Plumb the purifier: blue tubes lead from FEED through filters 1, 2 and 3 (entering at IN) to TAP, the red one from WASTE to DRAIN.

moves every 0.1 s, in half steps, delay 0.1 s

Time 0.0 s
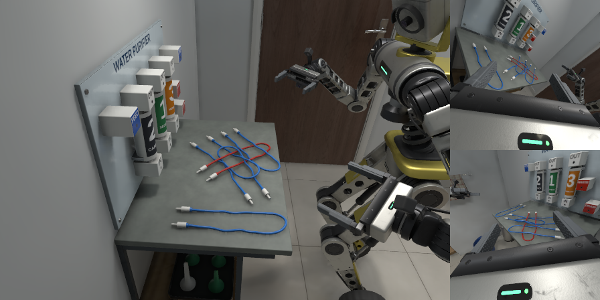C534 R564607514436507424423488563110e656646568 L563607374432507573565459564110e657628371

hold
B500500506
B500500521
B500500538
R500500498 L501500498 B500500548
B500500545
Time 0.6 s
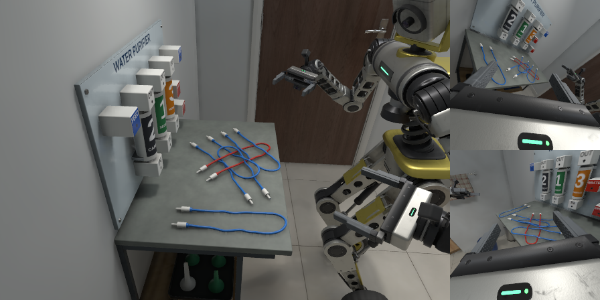C534 R561607507442507419419488557110e651646568 L571606367427507568560459569110e663628371

B500500531
B502500514
R500500502 L499500502 B511500507
B526500512
B542501521
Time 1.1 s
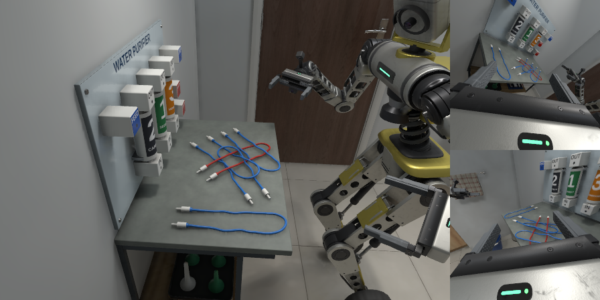C534 R557606499449507414414487550110e640646567 L579606360421507561553459574110e672628372

B552501527
B555501529
B552501527
B544501523
B530501516
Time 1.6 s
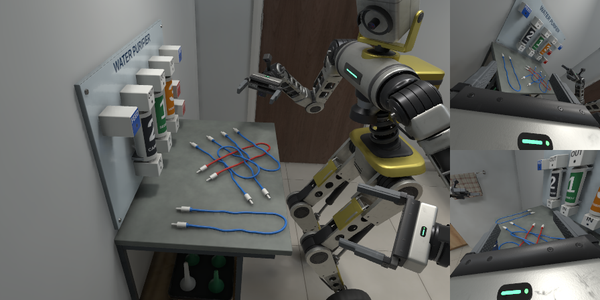C534 R527607488458507410410488541110e606646565 L563607352415507553546459579110e656628374

B513501507
hold
hold
hold
hold
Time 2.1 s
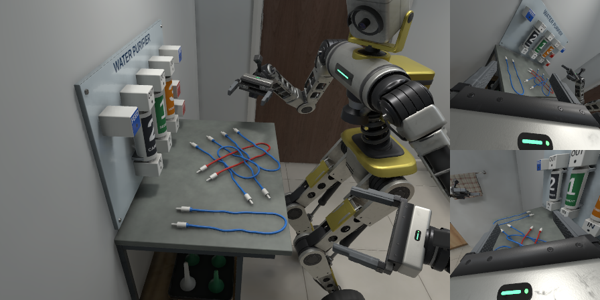C534 R522607486460507409409488539110e595646563 L560606350414507551544459580110e651628374

hold
R484508496507502496460
R468516488516504492460
R452524481526506487460
R443530479531506484460
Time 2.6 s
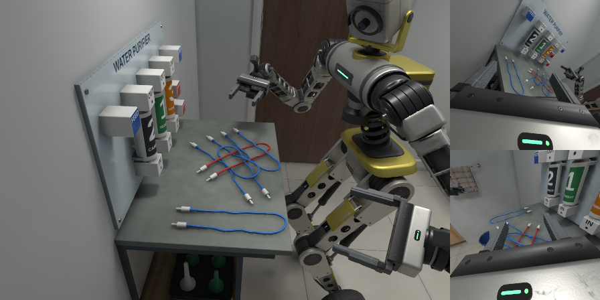C534 R519608484459513410409488540074e591645563 L560606350414507551544459580110e651628374

R441534478532508481464
R444536475532510481500
R449538472532512481500
R455542468530514480500
R461544462528518479500
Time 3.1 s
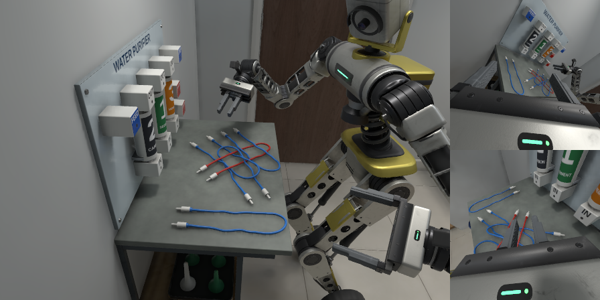C534 R504617478457545422411491544028e568638559 L560606350414507551544459580110e651628374

R469548458526520479500
R478550454524522480500e460494432
R483552451522524480500
R487552448519526479500
R489550449517526479500
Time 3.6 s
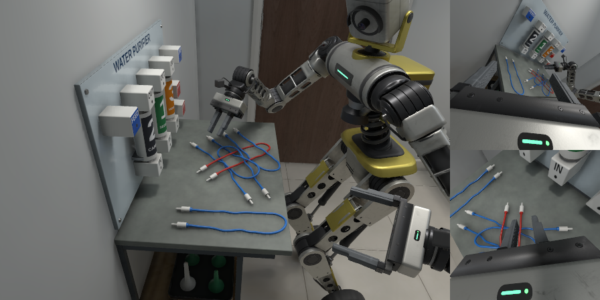C534 R495632465456572446421496561028e556635543 L560607350414507551544459580110e651628374

R493544456514522482500
R495534464511516485500e483486457
R496522476508510490500e482484480
R499512488505506495500e486486493
R501506496
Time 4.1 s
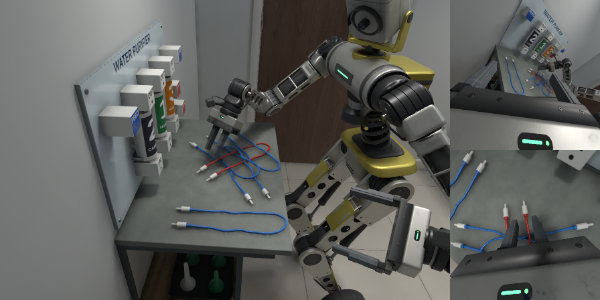C534 R494641456459582461431500572028e550632530 L560607350414507551544459580110e651628374

hold
hold
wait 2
R487520491e498496499
R474542480500502500500e490490501
R471550476e492492494
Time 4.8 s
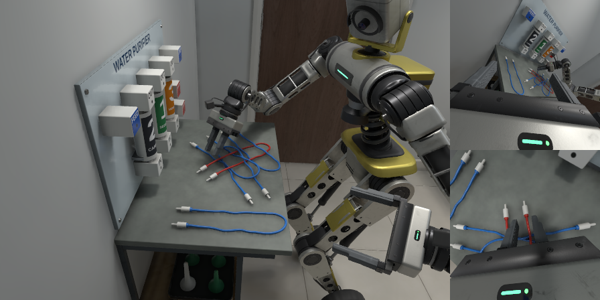C534 R493643454459583462431500573028e549631530 L560606350414507551544459580110e651628374

R474546480e499498488
R483534484
R491522490
R495510495
hold
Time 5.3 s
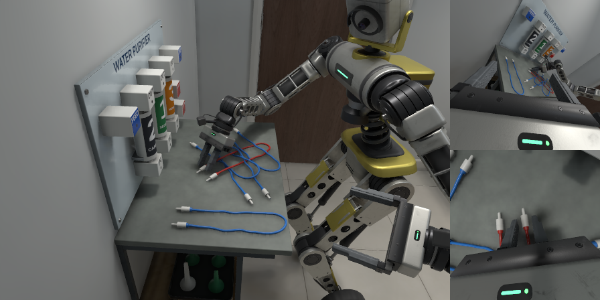C534 R487654449459583462432500573028e548630527 L560607350414507551544459580110e651628374

hold
R500498500500500500472
hold
hold
hold
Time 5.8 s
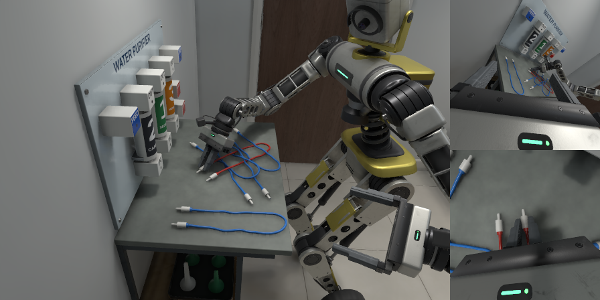C534 R487654449459583462432500573014e548630527 L560607350414507551544459580110e651628374

hold
hold
R506478507500502500500
R509454518498504500500
R507442544498512500500
R506446571499520502500
